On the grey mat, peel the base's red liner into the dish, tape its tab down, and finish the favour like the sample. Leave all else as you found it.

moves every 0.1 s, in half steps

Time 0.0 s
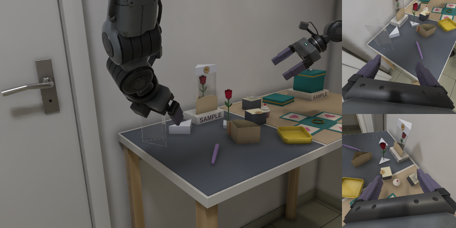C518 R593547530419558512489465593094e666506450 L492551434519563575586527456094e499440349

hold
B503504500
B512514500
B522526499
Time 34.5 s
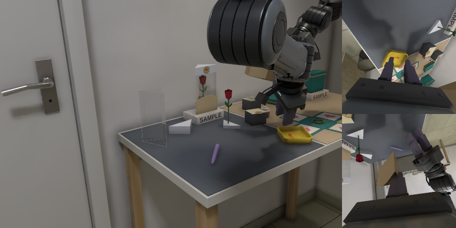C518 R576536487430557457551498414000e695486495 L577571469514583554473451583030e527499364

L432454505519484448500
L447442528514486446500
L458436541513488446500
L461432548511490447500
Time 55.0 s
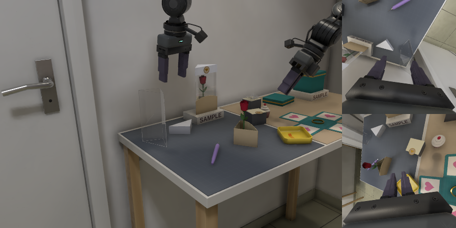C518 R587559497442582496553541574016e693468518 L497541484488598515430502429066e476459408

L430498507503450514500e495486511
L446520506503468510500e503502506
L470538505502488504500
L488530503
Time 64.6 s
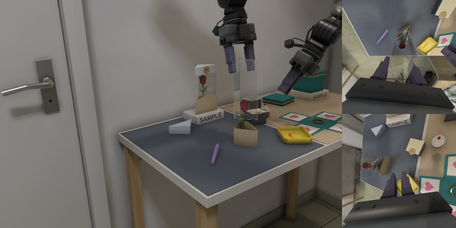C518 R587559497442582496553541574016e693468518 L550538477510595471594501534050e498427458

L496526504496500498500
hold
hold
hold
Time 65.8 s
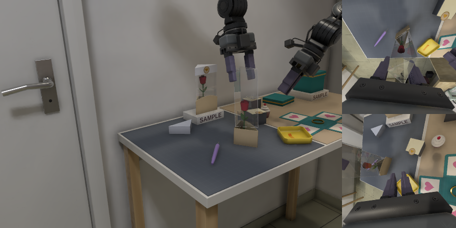C518 R587559497442582496553541574016e693468518 L550544478510595470594501533050e500432459

L500504504
L499502506
L497500508
L497500508
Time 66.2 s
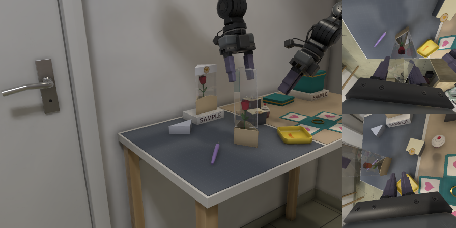C518 R587559497442582496553541574016e693468518 L550544480510595470594501533050e501432460

hold
L502502498
L502506496
L502510496502500502500
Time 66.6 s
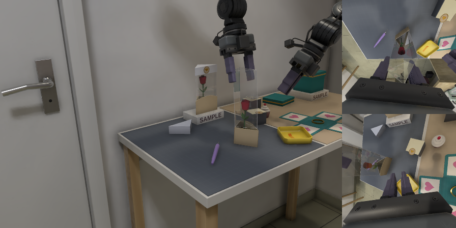C518 R587559497442582496553541574016e693468518 L550545480510595470594501533051e501433460

L501512492506500503500
L505518485510500503500
L505520485510500503500
L505522489508498501508
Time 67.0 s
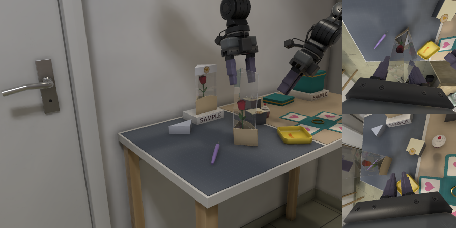C518 R586559497442582496553541574016e693468518 L551546477507597477594501533051e499433458

hold
L504514496502500500500
hold
hold
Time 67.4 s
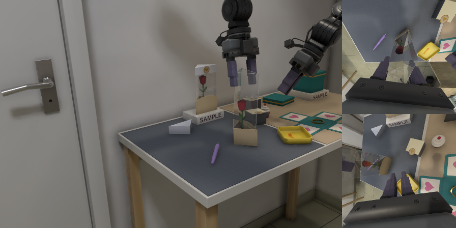C518 R586559497442582496553541574016e693468518 L551547477506597478594501533051e499434458

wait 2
L502498498
L502490498
L500482498
L498478500
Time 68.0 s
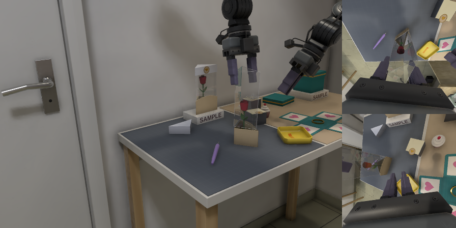C518 R587559497442582496553541574016e693468518 L551545477507597478594501533051e498432458

L500486500
hold
hold
hold
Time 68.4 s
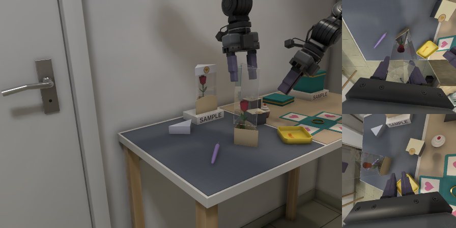C518 R587559497442582496553541574016e693468518 L551543477507597478594501533051e498431458

L493500507487500495500
L489502511479498490500
L493504509485498492500
L498508502
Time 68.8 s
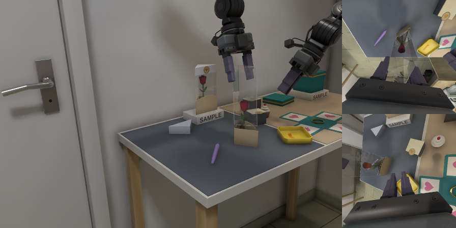C518 R586559497442582497553541574016e693468518 L549544478512594468594499534051e500433459

L504510500
L506508501
L504506502
L502506502
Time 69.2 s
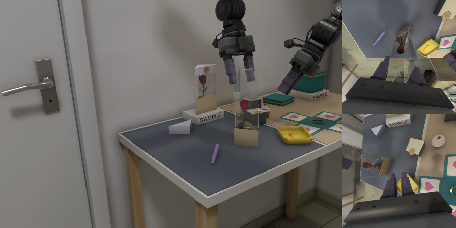C518 R587559497442582496553541574016e693468518 L550546478512594468594499534051e501434459

L500504504
L499502508
L497500508
L497500506
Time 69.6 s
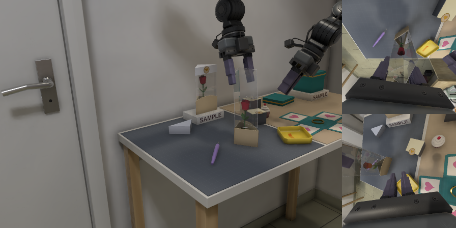C518 R587559497442582496553541574016e693468518 L550546480512594468594499534051e502434460

hold
L500502500
L502506498502500502500
L502510496504500502500
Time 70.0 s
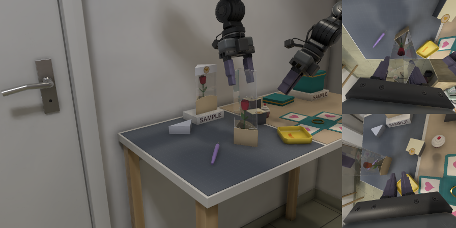C518 R587559497442582496553541574016e693468518 L550547480511594469594500534051e502435460

L503512492506500501500
L503512488508500503500
L503512488508500503500
L503512492508500503500
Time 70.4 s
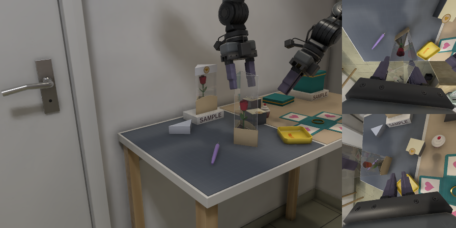C518 R587559497442582496553541574016e693468518 L551549478510596475594500534051e500436458

hold
L502502498
hold
hold
L500512500
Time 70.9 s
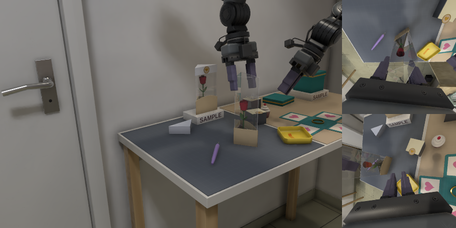C518 R587559497442582496553541574016e693468518 L551550477509597476594500534051e500436458

L500526500e511510505
L500532500
L500530500
L500528500
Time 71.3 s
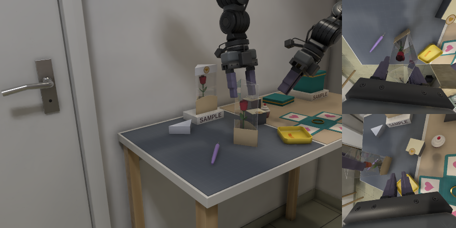C518 R587559497442582496553541574016e693467518 L551556477509597476594500534051e502440459

L500522500
L502516498
L502512496
hold
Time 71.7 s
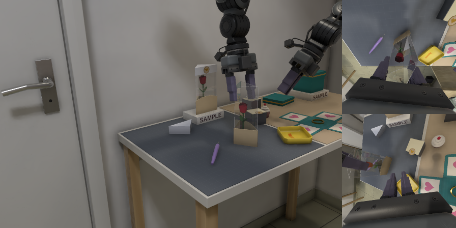C518 R586559497442582496553541574016e693467518 L551558478508597476594500534051e503441459

hold
L502500496
L502494496
L502488498
L500484500
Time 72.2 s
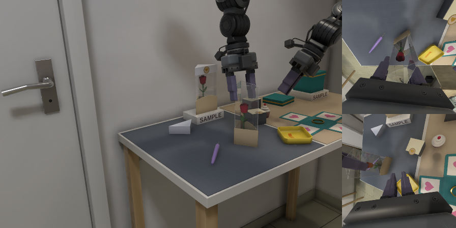C518 R587559497442582496553541574016e693467518 L551557477509597476594500534051e502441459

hold
L500496500
hold
hold
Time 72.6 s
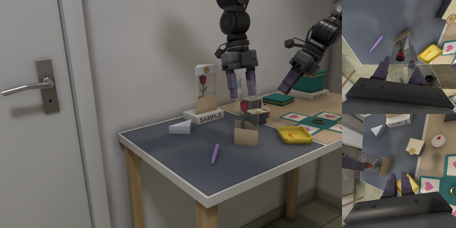C518 R587559497442582496553541574016e693467518 L551556477509597476594500534051e502440459

R487494491486518499521 L500492500502500502500
R476490482470536499500 L500482500
R472490479464542500500 L500474498502500502500
R476490482462542500500 L500472498502500502500
